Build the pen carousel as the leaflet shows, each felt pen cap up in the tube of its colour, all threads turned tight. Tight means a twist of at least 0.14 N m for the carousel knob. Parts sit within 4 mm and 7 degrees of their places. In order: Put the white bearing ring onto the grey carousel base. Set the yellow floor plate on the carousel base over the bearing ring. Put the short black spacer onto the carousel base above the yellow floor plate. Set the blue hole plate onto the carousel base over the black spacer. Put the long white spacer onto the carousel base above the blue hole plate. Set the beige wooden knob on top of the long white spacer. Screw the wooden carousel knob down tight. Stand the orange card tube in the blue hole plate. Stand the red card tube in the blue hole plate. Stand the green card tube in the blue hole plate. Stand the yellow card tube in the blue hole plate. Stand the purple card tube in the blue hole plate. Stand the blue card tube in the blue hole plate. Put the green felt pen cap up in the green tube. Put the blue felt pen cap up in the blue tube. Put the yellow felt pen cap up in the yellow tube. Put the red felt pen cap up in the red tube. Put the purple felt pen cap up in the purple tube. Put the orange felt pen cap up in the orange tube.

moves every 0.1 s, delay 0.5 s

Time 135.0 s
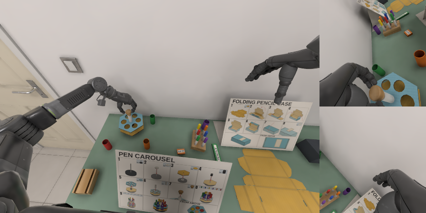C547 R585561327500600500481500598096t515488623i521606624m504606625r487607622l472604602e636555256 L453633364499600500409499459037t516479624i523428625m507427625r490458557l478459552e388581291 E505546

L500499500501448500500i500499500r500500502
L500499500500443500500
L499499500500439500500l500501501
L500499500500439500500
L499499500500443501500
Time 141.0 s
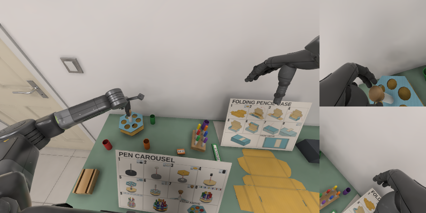C547 R585562327500600500481500598096t515488623i521606624m504606625r487607622l472604602e636555256 L453633364501600500544500410039t515480625i524426625m506426625r490460566l478461559e400590298 E505546

hold
hold
hold
L499500499500504500500t500496500i500502500m500503500
L499500499500509500500t500491500i500508500m500508500
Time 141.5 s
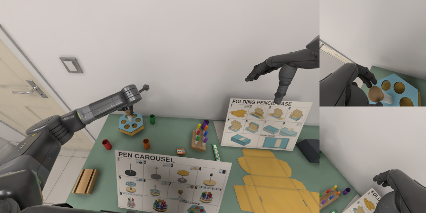C547 R585561327500600500481500598096t515488623i521606624m504606625r487607622l472604602e635555256 L453632364500600500576500435039t515480625i524426625m506426625r490460566l478461560e407591302 E505546

L499500498500517500500t500488500i500511500m500511500
L499500499500526499500t500495500i500511500m500511500
L498501499500537499500t500493498i500500499m500501499r500500499e468487483
L499502498500547500500t501481494i499503498m500505496r500500497l501500498
L499501498500556500500t502471489i498508496m500509494
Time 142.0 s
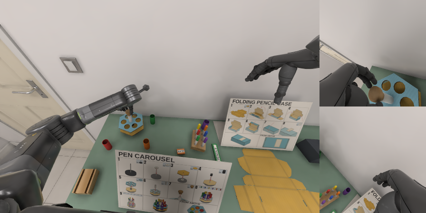C547 R585561327500600500481500598096t515488623i521606624m504606625r487607622l472604602e635555256 L453633364499600500572500431032t515477625i524429625m506430625r490460566l478461560e406591301 E505546

L499500499500559500500i498510497r500500497l501499497
L499500500500556499500t501473490i498513496m500513495r500500497e473477482
L499500500500550499500t500474491r500500497l501500498
L499499501500545499500r500500497l500500498
L499500501500537499500l500500498
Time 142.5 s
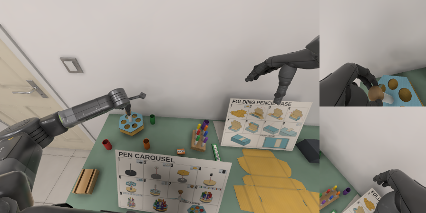C547 R585561327500600500481500598096t515488623i521606624m504606625r487607622l472604602e636555256 L453633364499600499515500401025t517473624i524433625m506433624r490460564l479461558e392586293 E505546

L500499500501531499500t499473491r500499497l500500498
L500499500500528499500
L500500500500528500500t499474491m499513496r500499498l500499498
L500500501500528500500t499475491i499512497
L500500500500528500500t500473490i498513497r499499499
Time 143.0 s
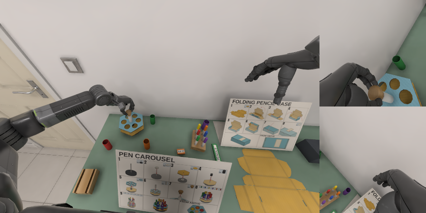C547 R585562327500600500481500598096t515488623i521606624m504606625r487607622l472604602e636555256 L453634364499600500438499422024t517472624i524433625m506433624r490460560l479460554e385578289 E505546

L500500500500527500500l500499499
L500500500500528500500t499473490r500499499
L500500500500528500500r500498499
L500500500500528500500e519499518
L500500500500528500500
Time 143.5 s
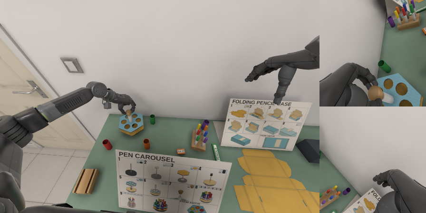C547 R585562327500600500481500598096t515488623i521606624m504606625r487607622l472604602e636555256 L453633364500600500409500459024t517473624i524434625m505433625r490459557l478459552e388579292 E505546

L500500500500526500500
L500500499500520501500t495473490i499513496m501512495
L500499499500492500500
hold
hold
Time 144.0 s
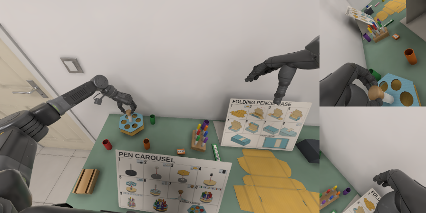C547 R585562327500600500481500598096t515488623i521606624m504606625r487607622l472604602e636555256 L453633364501600500400501504024t519472624i523433625m505434625r490457556l478458551e396580299 E505546

hold
hold
L500498498500497501500t499485496i499507498m500508497
L500498498500492501500t500499500i500501500m500501500
L500498498500483501500t500501500i500499500m500499500
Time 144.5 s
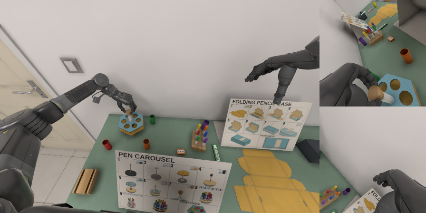C547 R585562327500600500481500598096t515488623i521606624m504606625r487607622l472604602e636555256 L453633364501600501400501505024t515472624i524434625m506433625r490457556l478458551e396580299 E505546

L500498498500474500500t501501500i500498500m500498500e482495486
L499498498500464500500t501501500i500497500m500498500
L499498499500457500500t501501500i500497500m500498500
L500498499500457500500t500506500i500495500m500495500r500501502l500501501
L501498499500463499500t500505500m500495500r500502506l501502505
L501498500500475499500m500497500r500501504l500501503
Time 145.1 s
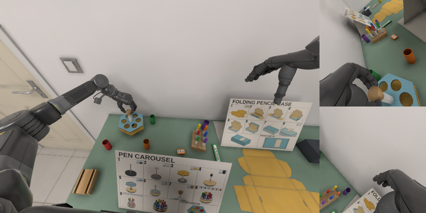C547 R585562327500600500481500598096t515488623i521606624m504606625r487607622l472604602e636555255 L453633364500600500401500489028t514475625i524433625m506431625r490457556l478458551e392580295 E505546

L500499499500487500500m500501500r500503504l501502503
Lr500502504l501502503
hold
hold
L499499500t500495500i500503500m501504500r500499502l500499502
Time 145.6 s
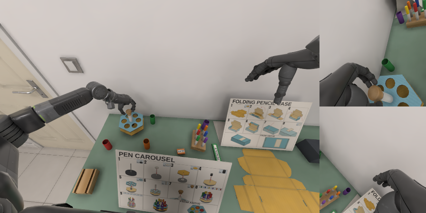C547 R585561327500600500481500598096t515488623i521606624m504606625r487607622l472604602e636555256 L454632364500600500427500431039t515479625i524427625m506424625r490459560l478460554e385577289 E505546

Lt500490500i500509500m501509500
L500500501t500488500i500512500m500512500
Lt500497499i500503500m500501499
L499501500t501493498i499501499m499503498r500500499l500500499
L499501500t502481494i498504498m499507496r500500497l500500498
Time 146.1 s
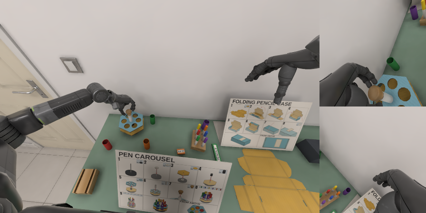C547 R585561327500600500481500598096t515488623i521606624m504606625r487607622l472604602e636555256 L453633364499600500432499427037t515479625i524427625m506427625r490460565l479462558e385577289 E505546

L499501501t503473490i498511496m499512495l501500497
Lr500500497
Lt502473490i498513496m500513495r500500497l501499497
Lr500500497
Lr500500497l500500498
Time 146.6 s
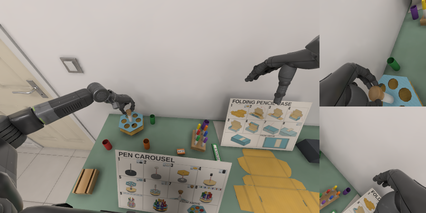C547 R585561327500600500481500598096t515488623i521606624m504606625r487607622l472604602e636555256 L453633364499600500432499427026t515473624i524433625m506432625r490460564l478461558e385577290 E505546

Lm500513496r500499497l500500498
hold
hold
L500502501r499499498l500499499
L500503500500501499500
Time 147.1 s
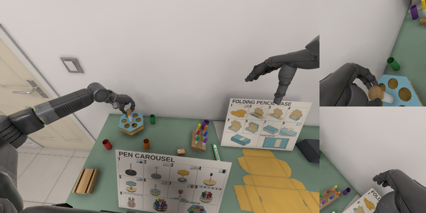C547 R585561327500600500481500598096t515488623i521606624m504606625r487607622l472604602e636555256 L453633365499600500432499427024t515472624i524433625m506432625r490460560l479460554e385577290 E505546

L499504500500502499500
L499504501500503500500r500499499l500499499
L500505501500505500500
L500505501500508500500
L500505501499510500500
L500505500499510501500t499473490
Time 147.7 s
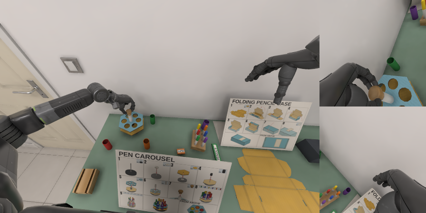C547 R585561327500600500481500598096t515488623i521606624m504606625r487607622l472604602e636555256 L453633365500600500431500428024t515472624i524434625m506433625r490458557l478459552e385577290 E505546

L500505500499511500500
L500505500500511500500
L500505499500511500500t496473490m500511496
L500505499500510500500
L500505499499507500500t493473490
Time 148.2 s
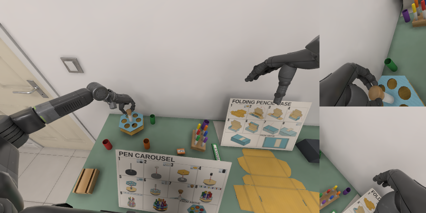C547 R585561327500600500481500598096t515488623i521606624m504606625r487607622l472604602e636555257 L453633365500600500423500437024t518472624i524434625m506433625r490457556l478458551e386577291 E505546

L500505499499505500500
L500505499499505500500
L500506499500505500500
L500506499500505500500t492473490
L500505499500504500500
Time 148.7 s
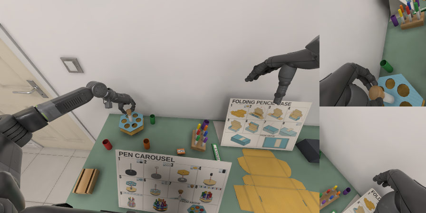C547 R585561327500600500481500598096t515488623i521606624m504606625r487607622l472604602e636555256 L453633365500600500414500449024t519472624i523433625m505434625r490457556l478458551e387578292 E505546

L500505499499504500500
L500500501500500500500t491473490
hold
Lt490473490m501511496
hold
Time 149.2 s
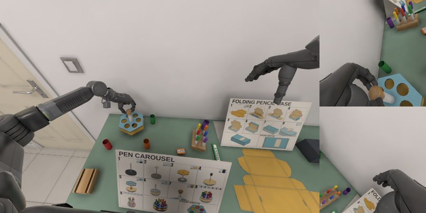C547 R585561327500600500481500598096t515488623i521606624m504606625r487607622l472604602e636555256 L453633365500600501411501454024t519472624i523433625m505434625r490457556l478458551e388579292 E505546

hold
L500500499500492500500t495483494i500508498m501508497
L500499499500484500500t498496499i500502500m500502500
L500499499500483500500t500501500i500499500m500499500
L500498499500487500500t501501500i499498500m499499500
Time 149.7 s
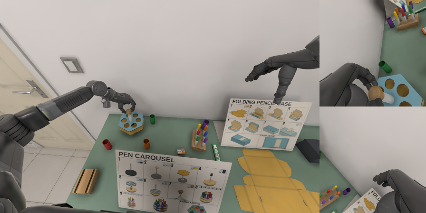C547 R585561327500600500481500598096t515488623i521606624m504606625r487607622l472604602e636555256 L453633365500600501412500453024t516472624i523433625m505433625r490457556l478458551e388578292 E505546

L499498499500492500500t502501500i499497500m500499500
L500498499500496500500t502502500i500497500m500498500
Lt501507500i500494500m500494499r500501502l500501501
L500498499t500506500r500503503l500500503
Lt499504500i500498500m501497500r500502506l500501503
